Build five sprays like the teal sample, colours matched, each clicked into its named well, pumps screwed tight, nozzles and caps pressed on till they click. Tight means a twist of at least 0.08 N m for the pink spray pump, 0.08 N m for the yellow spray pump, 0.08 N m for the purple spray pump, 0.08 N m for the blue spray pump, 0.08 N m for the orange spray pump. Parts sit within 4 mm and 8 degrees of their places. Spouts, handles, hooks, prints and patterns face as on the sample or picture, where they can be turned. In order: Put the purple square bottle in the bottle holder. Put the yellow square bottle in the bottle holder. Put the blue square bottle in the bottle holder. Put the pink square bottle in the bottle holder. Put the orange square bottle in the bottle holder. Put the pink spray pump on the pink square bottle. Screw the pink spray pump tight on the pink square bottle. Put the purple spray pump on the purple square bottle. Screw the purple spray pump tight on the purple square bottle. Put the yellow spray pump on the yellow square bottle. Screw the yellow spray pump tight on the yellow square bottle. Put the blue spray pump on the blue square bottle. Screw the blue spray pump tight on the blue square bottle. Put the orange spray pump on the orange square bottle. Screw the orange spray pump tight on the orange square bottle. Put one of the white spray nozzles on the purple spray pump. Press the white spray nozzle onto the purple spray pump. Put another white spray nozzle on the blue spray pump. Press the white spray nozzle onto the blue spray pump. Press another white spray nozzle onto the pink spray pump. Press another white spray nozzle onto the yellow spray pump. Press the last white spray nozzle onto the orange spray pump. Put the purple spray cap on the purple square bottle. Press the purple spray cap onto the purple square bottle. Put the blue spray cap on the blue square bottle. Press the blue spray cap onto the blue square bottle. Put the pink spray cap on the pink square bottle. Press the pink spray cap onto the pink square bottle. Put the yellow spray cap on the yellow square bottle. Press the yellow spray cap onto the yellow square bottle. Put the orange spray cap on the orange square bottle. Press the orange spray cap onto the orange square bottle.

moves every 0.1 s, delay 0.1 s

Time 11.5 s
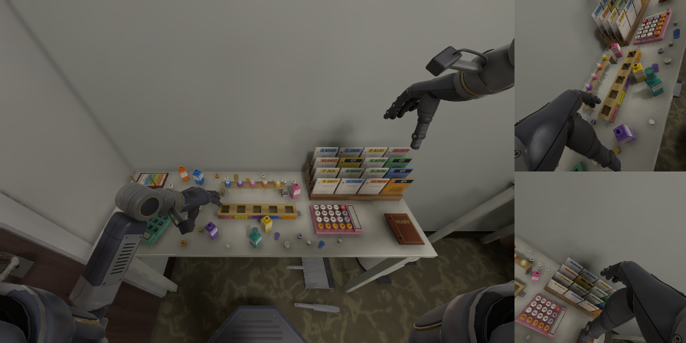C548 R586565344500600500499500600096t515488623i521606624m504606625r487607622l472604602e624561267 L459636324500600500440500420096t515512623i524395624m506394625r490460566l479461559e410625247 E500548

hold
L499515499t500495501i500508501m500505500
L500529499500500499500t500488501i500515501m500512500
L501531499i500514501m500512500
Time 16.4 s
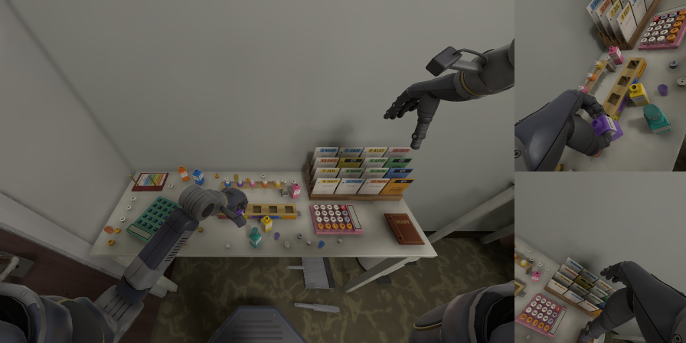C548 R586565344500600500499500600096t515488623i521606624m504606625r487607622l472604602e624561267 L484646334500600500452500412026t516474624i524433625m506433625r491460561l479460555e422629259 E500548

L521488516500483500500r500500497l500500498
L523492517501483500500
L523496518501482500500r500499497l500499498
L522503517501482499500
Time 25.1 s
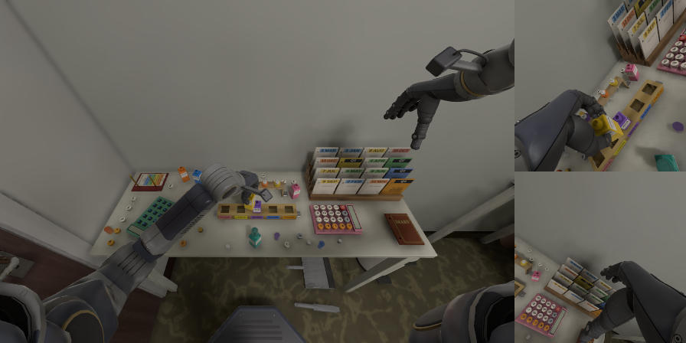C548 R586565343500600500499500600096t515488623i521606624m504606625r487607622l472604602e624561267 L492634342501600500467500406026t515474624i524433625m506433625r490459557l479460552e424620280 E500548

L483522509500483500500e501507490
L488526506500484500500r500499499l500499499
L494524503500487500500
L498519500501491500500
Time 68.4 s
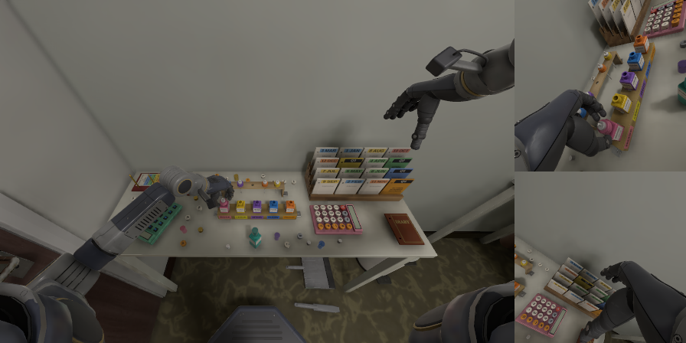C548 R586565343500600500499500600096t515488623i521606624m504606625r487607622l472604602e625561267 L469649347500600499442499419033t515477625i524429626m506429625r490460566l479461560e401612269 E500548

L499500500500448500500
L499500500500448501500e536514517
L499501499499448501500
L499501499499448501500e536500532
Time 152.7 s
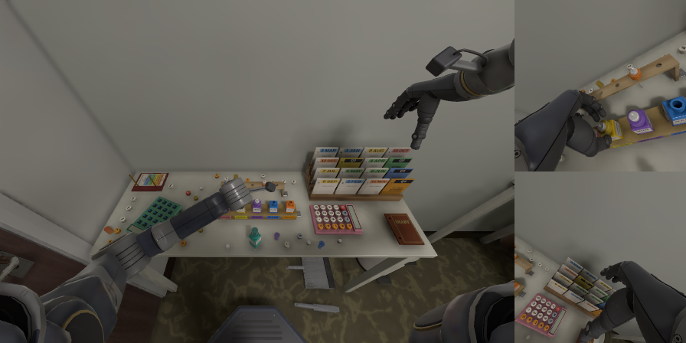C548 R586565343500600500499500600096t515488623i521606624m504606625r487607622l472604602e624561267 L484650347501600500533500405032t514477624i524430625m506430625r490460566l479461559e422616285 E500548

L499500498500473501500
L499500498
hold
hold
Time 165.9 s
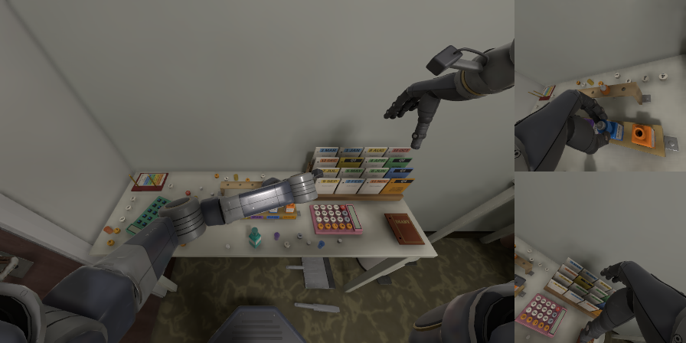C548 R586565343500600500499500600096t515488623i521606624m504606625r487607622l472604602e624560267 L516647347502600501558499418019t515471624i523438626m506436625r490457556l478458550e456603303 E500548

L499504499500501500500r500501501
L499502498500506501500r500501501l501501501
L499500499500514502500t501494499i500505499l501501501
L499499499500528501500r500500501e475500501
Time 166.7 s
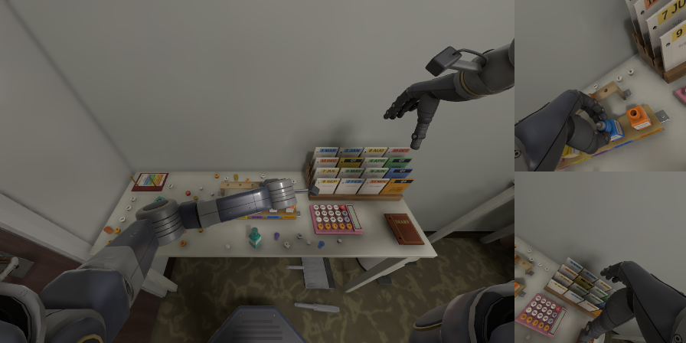C548 R586565343500600500499500600096t515488623i521606624m504606625r487607622l472604602e624561267 L516649347500600500502500400019t515471624i524438626m506436625r490458558l478459552e440604302 E500548

L499500498499548500500t500494499
L499500499500545499500e472484501
L498500499500542499500
L498500499500540500500
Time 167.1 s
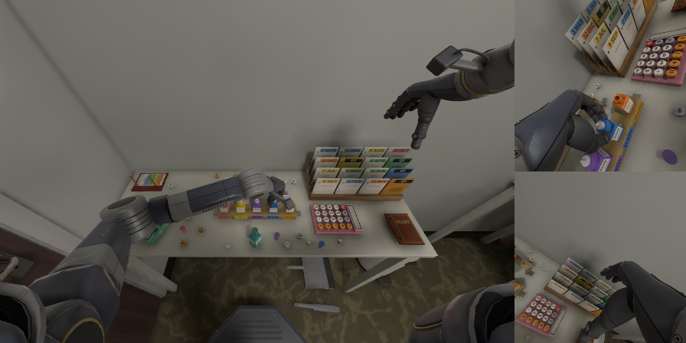C548 R586565343500600500499500600096t515488623i521606624m504606625r487607622l472604602e624560267 L516649347499600500436499423019t515471624i524438626m506436625r490458558l478459553e425599301 E500548

L498500499500538500500
L499500500499537499500
L499500500499539500500
L498499499500540500500
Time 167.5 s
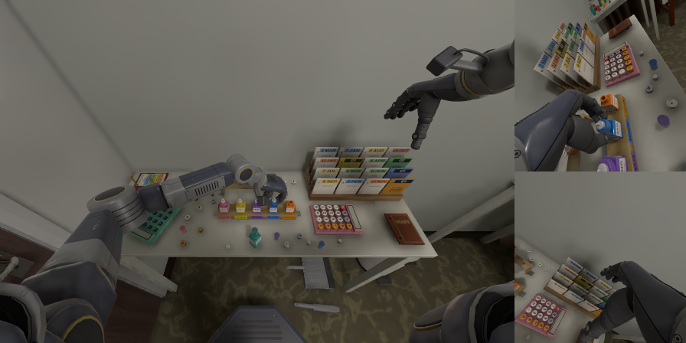C548 R586565343500600500499500600096t515488623i521606624m504606625r487607622l472604602e624561267 L516649347499600500406499465019t515470624i524437626m506435625r490458558l478459553e423594304 E500548

L498500499500543500500
L499500499500547500500
L499500499500548499500e550482516
L499500500500547499500
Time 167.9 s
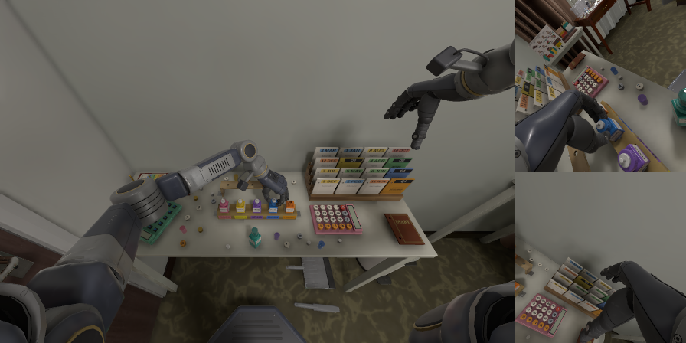C548 R586565343500600500499500600096t515488623i521606624m504606625r487607622l472604602e624560267 L516649347499600500406499535019t515470625i524437626m506435625r490458558l478459553e436592309 E500548

L499499499501536500500
L499499499501517500500
Lt498495498m500502499r500501501
hold
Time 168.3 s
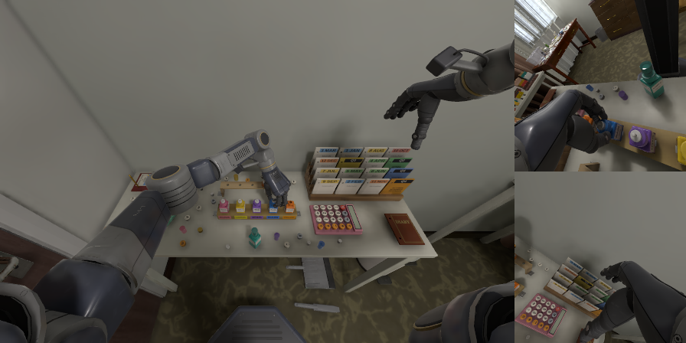C548 R586565343500600500499500600096t515488623i521606624m504606625r487607622l472604602e624560267 L516649347500600500435500576019t515471625i524437626m506436625r490458558l478459553e453585312 E500548

hold
Lt500497500i500502500m500501500
Lt501500501i500499500m500501500r500499499
Lt501502500i500498500m500499500
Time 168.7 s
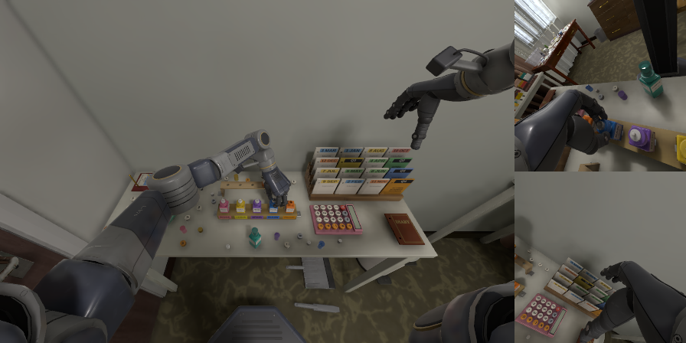C548 R586565343500600500499500600096t515488623i521606624m504606625r487607622l472604602e624560267 L516649347500600500436500576019t514471624i524437626m506436625r490458559l478459553e454585312 E500548

Lt501503500i500497500m500497500
Lt500504500i500496500m500496500
Lt500505500i500494500m500495500r500501502l500500501
Lt500503500l501502503
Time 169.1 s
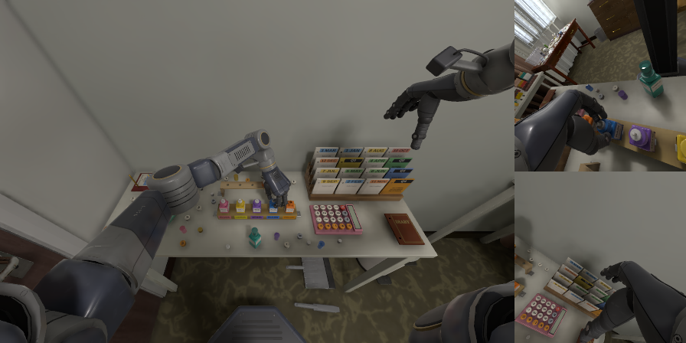C548 R586565343500600500499500600096t515488623i521606624m504606625r487607622l472604602e624561267 L516649347500600500435500576026t515474625i524434626m506433625r490458558l478459553e454585312 E500548

Lr500503504l500501503
Lr500502504
Ll500500502
L499500498500490500500r500500502
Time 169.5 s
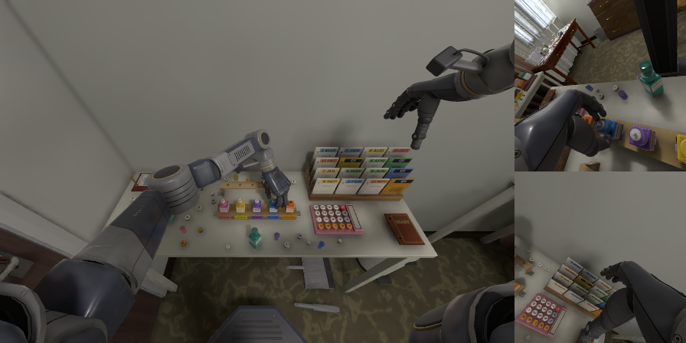C548 R586565343500600500499500600096t515488623i521606624m504606625r487607622l472604602e624560267 L516649347500600500435500576032t515477625i524429626m506430625r490460562l478460556e454585312 E500548

L500500499500471500500r500500502l501500502
L499499499500456500500e447516491
L498499499500450500500r500500502l500500502
L499499498500450499500r500499501l500500501
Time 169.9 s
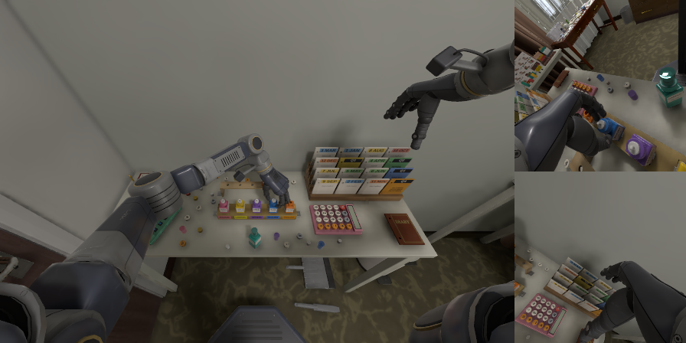C548 R586565343499600500499500600096t515488623i521606624m504606625r487607622l472604602e624560267 L516650347499600500416499555033t515477625i524429626m506429625r490460565l478460558e439590310 E500548

L500499498500454499500e466506488
L500499498500457500500l501501501e477508488
L501499498500459500500e490524483
L501499498500459499500e502535478
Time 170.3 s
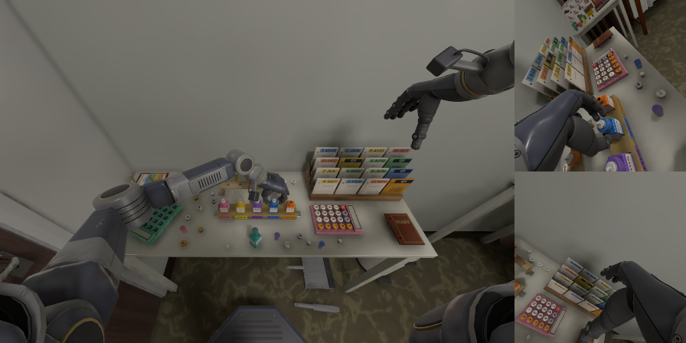C548 R586565343500600500499500600096t515488623i521606624m504606625r487607622l472604602e625561267 L516650347499600500402499478033t515477625i524429626m506429625r490460566l478461559e424594304 E500548

L499499500500457500500
L498499500500455500500
L499500499501454500500
L499500500500452501500
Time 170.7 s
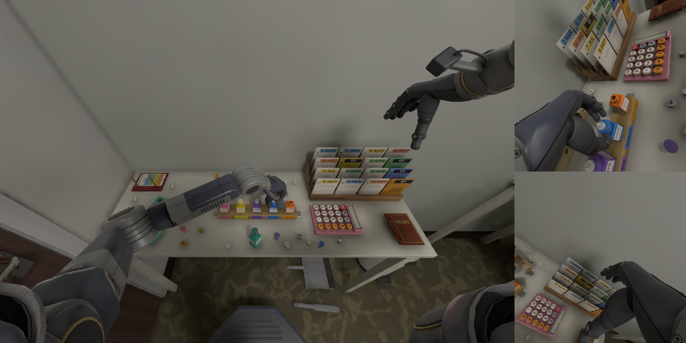C548 R586565343500600500499500600096t515488623i521606624m504606625r487607622l472604602e624561267 L517649347500600499435500424033t515477625i524429626m506429625r490460566l479461560e427606297 E500548

L499500500500449501500
L498501499500447501500e546502507
L498501498500447501500
L498500499500447501500e551488510
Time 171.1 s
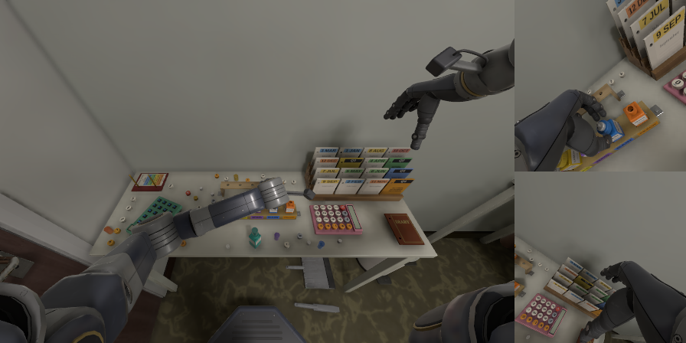C548 R586565343500600500499500600096t515488623i521606624m504606625r487607622l472604602e624561267 L516649347501600500505500400033t515477625i524429626m506429625r490460566l479461560e442611297 E500548

L499500499499447501500
L499499499499447501500
L499499497499448501500e551479501
L499499498500450501500
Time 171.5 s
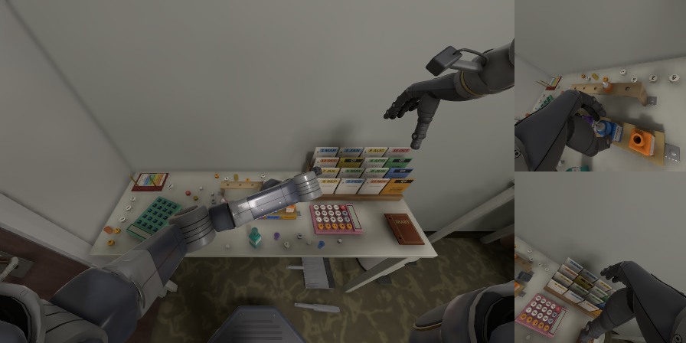C548 R586565343500600500499500600096t515488623i521606624m504606625r487607622l472604602e624560267 L516649347501600500575499434033t515477625i524429626m506429625r490460566l479461560e464606299 E500548

L499498499500454500500
L498499497500470500500
L498500498500488500500
hold
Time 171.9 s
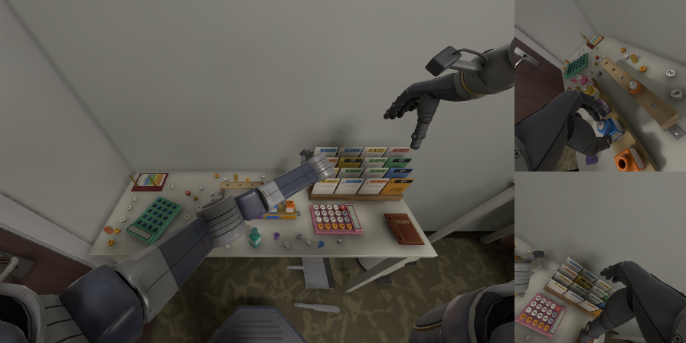C548 R586565343500600500499500600096t515488623i521606624m504606625r487607622l472604602e624560267 L516649347500600500600500492033t515477625i524429626m506429625r490460566l479461560e481596299 E500548

L498499499
hold
Lt500497500i500505500m500503500
Lt500494500i500507500m500505500
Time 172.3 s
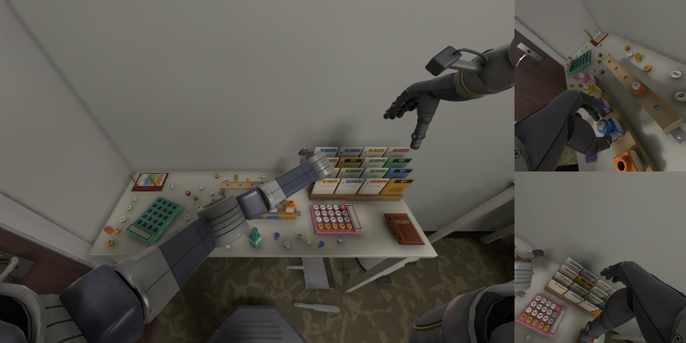C548 R586565343500600500499500600096t515488623i521606624m504606625r487607622l472604602e624560267 L516649347500600500600500494033t515477625i524429626m506429625r490460566l479461560e481596299 E500548

Li500507499m500505500
Lt500495500i500508499m500505500
Lt500495500i500507500m500505500
Lt500500499i499501500m500505500
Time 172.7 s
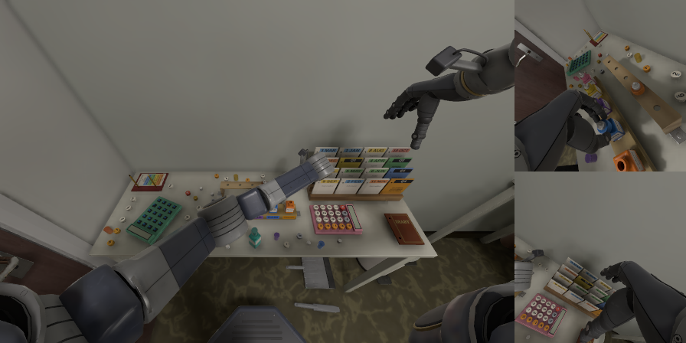C548 R586565343500600500499500600096t515488623i521606624m504606625r487607622l472604602e624560267 L516649347500600500600500494022t515472625i524436626m506435625r490460566l479461560e481596299 E500548

Lt500496499i499502499m500501499
Lt500494498i499502498m500501499r500500498l500499498
L500499499500501500500r500500497l500500497
L499499499501516500500
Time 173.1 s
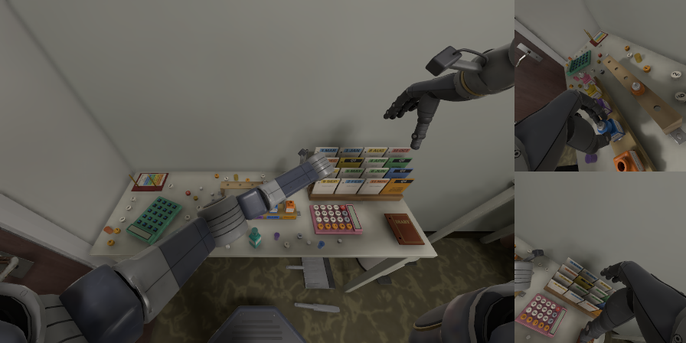C548 R586565343500600500499500600096t515488623i521606624m504606625r487607622l472604602e624560267 L516649347500600500600500494021t515472625i524437626m506436625r490460566l479461559e481596299 E500548

L499499499501536500500r500500497l500500498
L498499499500547500500l500499498e458522503
L498500499500550500500
L499500499500551500500
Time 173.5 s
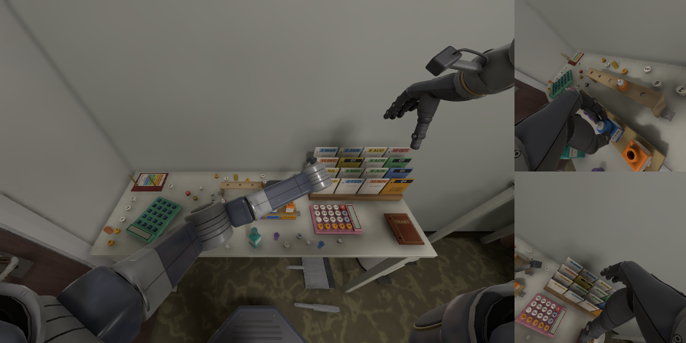C548 R586565343499600500499500600096t515488623i521606624m504606625r487607622l472604602e624560267 L516649347500600500591500459020t515471624i524437625m506435626r490460562l479461557e469603299 E500548

L499499499500551500500e451512500
L499499499500551500500
L498500499500551500500e451505496
L498500499500550499500
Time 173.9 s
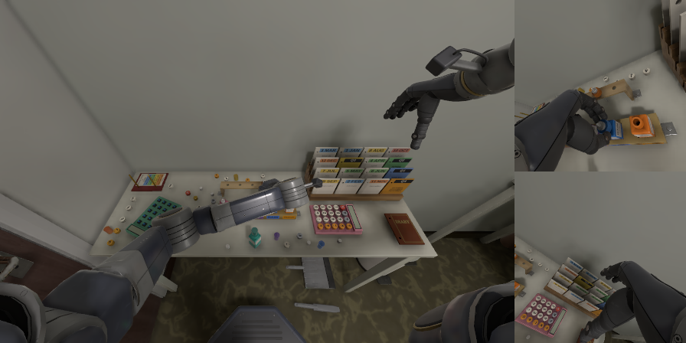C548 R586565343500600500499500600096t515488623i521606624m504606625r487607622l472604602e624560267 L516649347500600500527500404020t516472624i524437625m506436625r490460561l479460555e448609299 E500548

L499500499500550499500e457496495
L499499500500550500500
L499499500500550500500
L499500500499547499500t499496500m500503499r500499499
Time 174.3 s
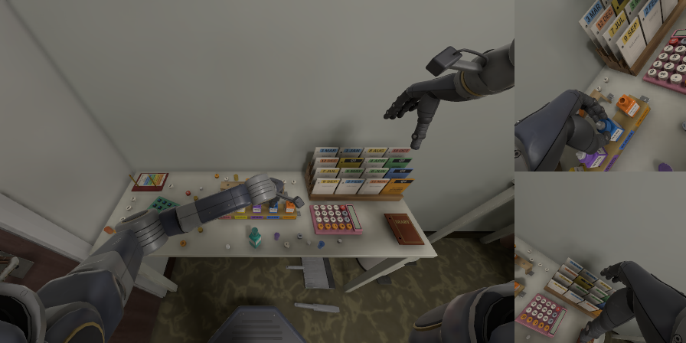C548 R586565343500600500499500600096t515488623i521606624m504606625r487607622l472604602e624561267 L516650347499600500453500412020t516471624i524437625m506435626r490460561l479460555e430608297 E500548

L499500500499543499500
L498499501500541499500
L498499501500540499500
L499499501500540499500
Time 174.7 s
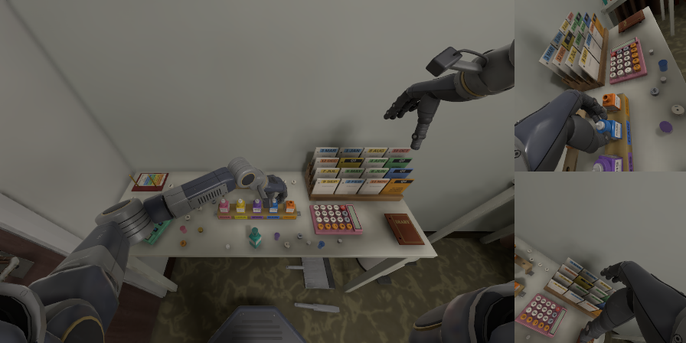C548 R586565343500600500499500600096t515488623i521606624m504606625r487607622l472604602e624561267 L516650347499600500411499454020t515471625i524437625m506436625r490459561l479460555e424601300 E500548

L499499500500543500500
L499499500500547500500
L500499500500549500500e544479519
L500500499500549500500
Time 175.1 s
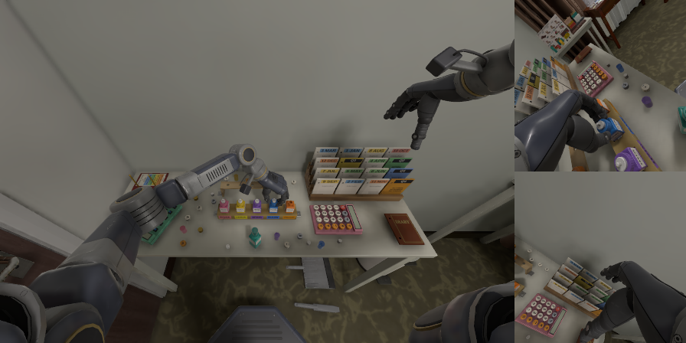C548 R586565343500600500499500600096t515488623i521606624m504606625r487607622l472604602e624561267 L516650347499600500403499524020t516471625i524437625m506436625r490459561l479460555e434596306 E500548

L500499499500539499500
L500498499500520499500t498496498m500501499
L499498498500506500500
hold
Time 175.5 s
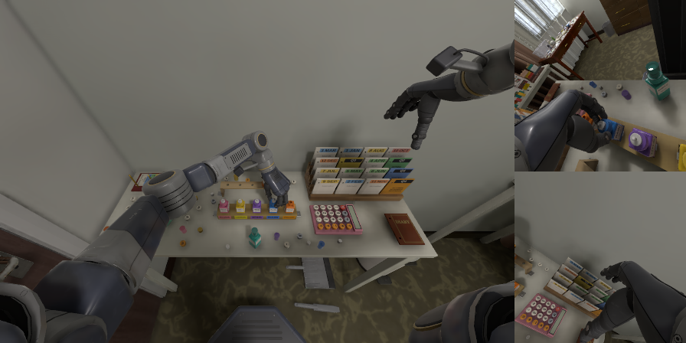C548 R586565343500600500499500600096t515488623i521606624m504606625r487607622l472604602e624560267 L516650347500600500429500571020t516472625i524437625m506437625r490459561l479460555e451589311 E500548

L499499499
hold
hold
hold
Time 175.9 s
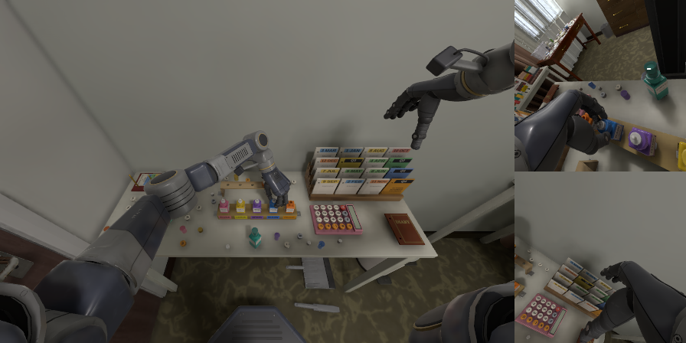C548 R586565343500600500499500600096t515488623i521606624m504606625r487607622l472604602e624560267 L516650347500600500430500571020t515472624i524437625m506436625r490459561l479460555e452588311 E500548

Lt500496499i500502500
Lt500499500i500501500
Lt500501500i500499500m500499500
Lt500502500i500498500m500498500
Lt500503500i500496500m500496500
Lt500504500i500496500m500495500
Lt500503500i500496500r500500501
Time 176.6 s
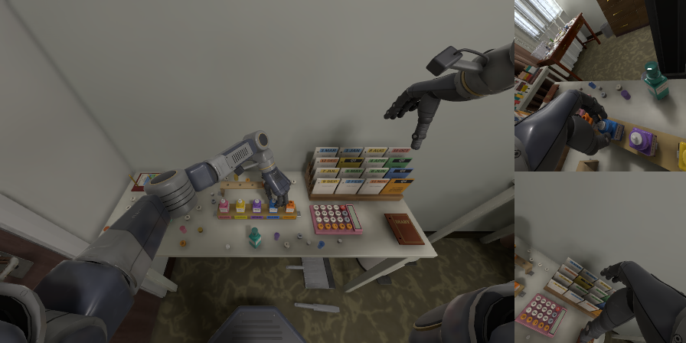C548 R586565343500600500499500600096t515488623i521606624m504606625r487607622l472604602e624560267 L516650347500600500430500571024t515474624i524435625m506435625r490459561l479460555e452588311 E500548

Li500497500r500500502l500500502
L499499498500498500500i499498500r500501503l500501502
L498500499500482500500m500499501r500501503l500501503
L498500499501462500500r500501503e454517492
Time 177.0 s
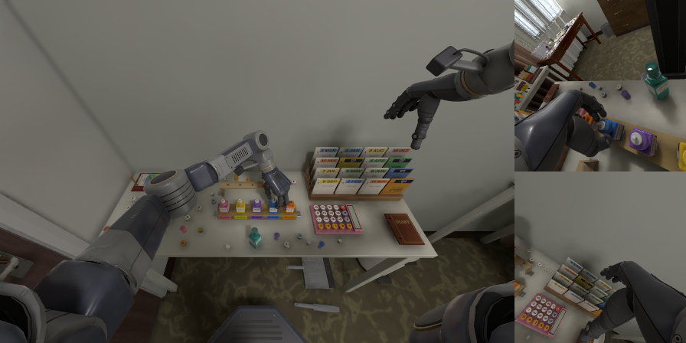C548 R586565343500600500499500600096t515488623i521606624m504606625r487607622l472604602e624560267 L516650347500600500429500571031t515477624i524430625m506431625r490459563l478460557e451588311 E500548

L498499498500452500500
L498499498500450499500l501500501
L500499498500451499500
L501499497500454499500e480523479
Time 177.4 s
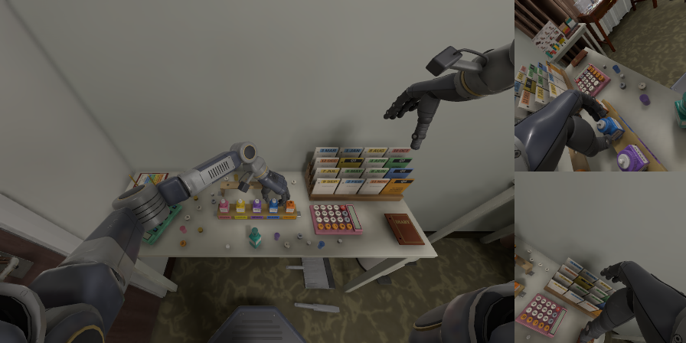C548 R586565343500600500499500600096t515488623i521606624m504606625r487607622l472604602e625561267 L516650347499600500401499513032t515477624i523430625m506430626r490460565l478461559e431597305 E500548

L501499498500456500500e493528478
L500499500500455500500
L499499500500455500500
L499499499500453500500
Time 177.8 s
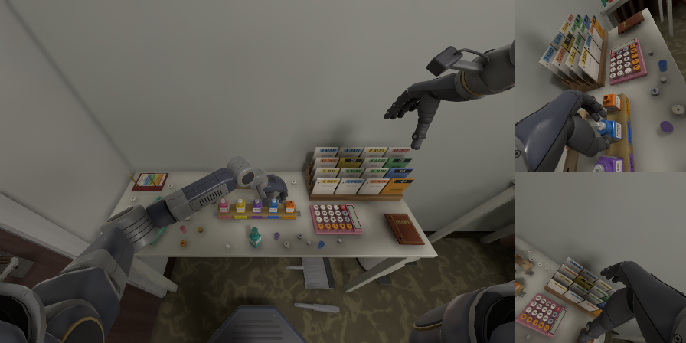C548 R586565343500600500499500600096t515488623i521606624m504606625r487607622l472604602e624561267 L516650347500600500415500447032t515477624i523430625m506430626r490460566l479461559e426607297 E500548

L499500499500451501500
L499500500500450501500
L499500500500449501500e539503505
L498500499500448501500
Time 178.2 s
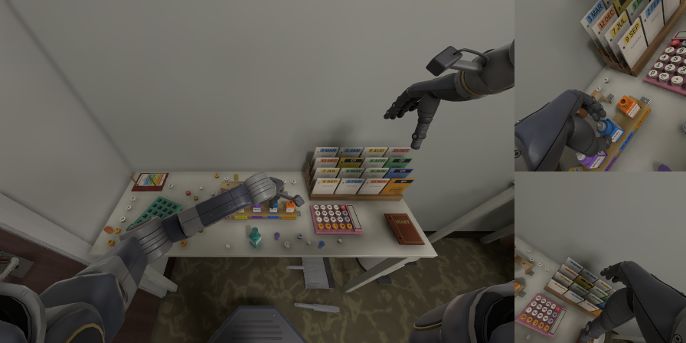C548 R586565343500600500499500600096t515488623i521606624m504606625r487607622l472604602e624561267 L517649347501600499471500404032t515477624i523430625m506430626r490460566l479461559e436613294 E500548

L498500499500448501500
L498500499500449501500e550489508
L498500498500449502500e549481510
L499499498500449501500
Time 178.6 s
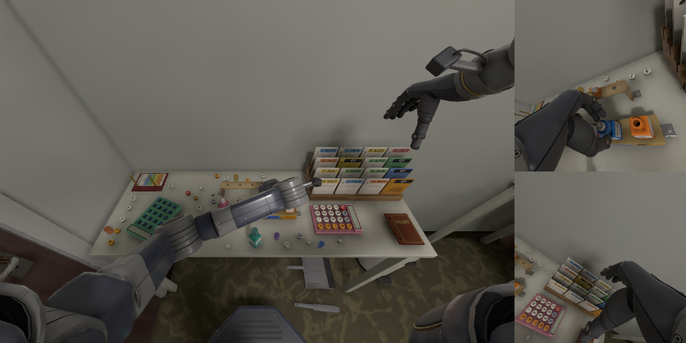C548 R586565343500600500499500600096t515488623i521606624m504606625r487607622l472604602e624561267 L516650347501600500547499412032t515477624i523430625m506430626r490460566l479461559e455611296 E500548

L500499498500449500500
L499499499499451500500
L499499498499455500500
L498499498500472500500
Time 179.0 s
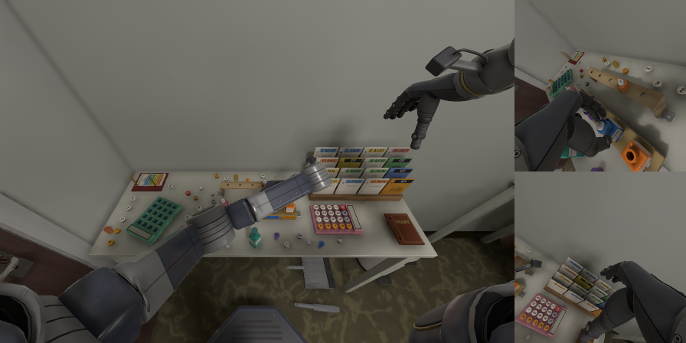C548 R586565343500600500499500600096t515488623i521606624m504606625r487607622l472604602e624560267 L516649347500600500595500469032t515477624i523430625m506430626r490460566l479461559e476602298 E500548

L498499498500490500500
hold
hold
hold
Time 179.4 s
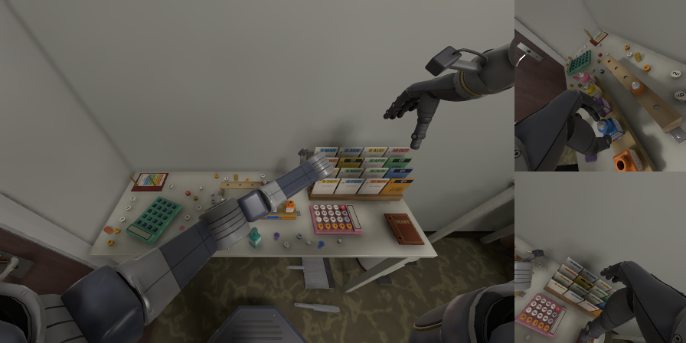C548 R586565343500600500499500600096t515488623i521606624m504606625r487607622l472604602e624560267 L516649347500600499600500494032t515477624i523430625m506430626r490460566l479461559e482597298 E500548

hold
Lt500495500i500505500m500506500
hold
Lt500495500i500505500m500506500
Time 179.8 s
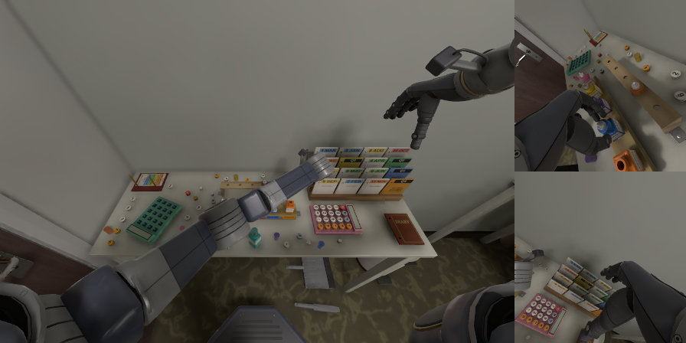C548 R586565343500600500499500600096t515488623i521606624m504606625r487607622l472604602e624560267 L516649347500600500600500494027t515475624i523432626m506432626r490460566l479461559e482597298 E500548

Lt500496500i500505500m500506500
Lt500496500i500505500m500501500
Lt500499500i500501500m500502499
Lt501496499i500501499m500503498r500500499l500500499
Lr500500498l500500498
L499500499501509500500t501494499i500504499m500505499r500500497
